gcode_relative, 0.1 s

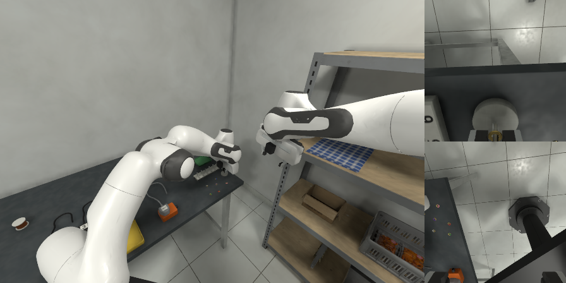R 548 -128 310, 0 9 -100, -73 -68 -6, 80. L 761 95 34, 0 0 -100, -68 -74 0, 12. Camera -75 17 739, 85 16 -51, 19 -98 0

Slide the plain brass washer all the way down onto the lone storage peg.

T2 G91 G1 X-0.4 Y-0.2 Z-2.1 A0.0 B0.0 C0.0 S11.0
